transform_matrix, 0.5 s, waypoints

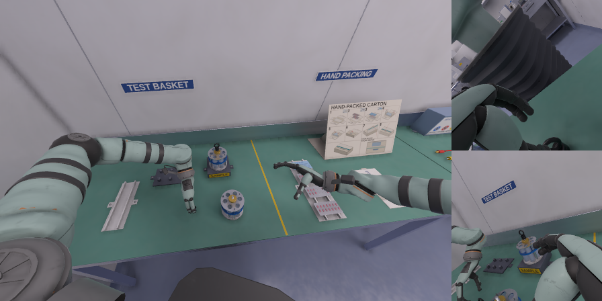R 441 -83 223, -45 82 -34, 88 48 0, 81, tips 12 -24 95, 18 103 95, 3 104 97. L 355 239 70, -12 -8 -99, 82 56 -14, 42, tips 13 -12 104, 20 -67 105, 6 -67 105. Base. Camera 111 22 640, 70 19 -69, 25 -97 -2
right matrix: -0.166 0.876 -0.453 0.441 0.299 0.483 0.823 -0.083 0.940 0.001 -0.342 0.223; gripper: 0.081; thumb: 0.012 -0.024 0.095; index: 0.018 0.103 0.095; middle: 0.003 0.104 0.097
left matrix: -0.563 0.818 -0.118 0.355 0.827 0.557 -0.079 0.239 0.001 -0.142 -0.990 0.070; gripper: 0.042; thumb: 0.013 -0.012 0.104; index: 0.020 -0.067 0.105; middle: 0.006 -0.067 0.105
base: 0.000 0.000 0.000

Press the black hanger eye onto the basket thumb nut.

right matrix: -0.166 0.876 -0.453 0.440 0.298 0.483 0.823 -0.083 0.940 0.002 -0.342 0.223
left matrix: -0.563 0.818 -0.119 0.357 0.826 0.558 -0.079 0.239 0.002 -0.143 -0.990 0.056; gripper: 0.032; thumb: 0.013 -0.017 0.104; index: 0.020 -0.062 0.105; middle: 0.006 -0.062 0.105
